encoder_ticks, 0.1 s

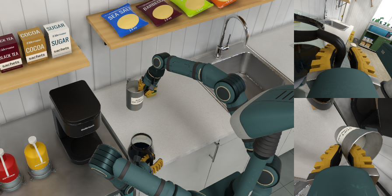R joints -32 46 -20 68 12 59 39, 659 43 293, 16 33 -93, 43 83 37, 3. L joints 33 50 4 128 74 68 6, 414 107 88, 25 -97 0, -96 -25 15, 28. Torso joints 185. Camera -364 701 1462, 59 -39 -71, -51 -86 5
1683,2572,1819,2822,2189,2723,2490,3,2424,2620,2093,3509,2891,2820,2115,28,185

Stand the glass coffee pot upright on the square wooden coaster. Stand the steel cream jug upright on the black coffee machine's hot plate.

1683,2567,1820,2827,2191,2719,2488,0,2425,2620,2093,3511,2891,2820,2112,26,185
